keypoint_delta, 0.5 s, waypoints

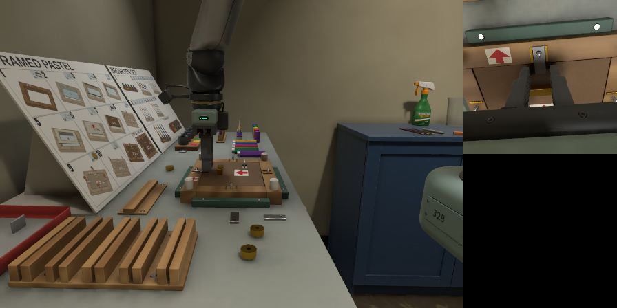R -52 174 630, 0 100 0, 2 0 100, 24. Base. Camera 219, 0 23 97, 100 0 0

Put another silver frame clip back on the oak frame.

R520474443525500503475500499
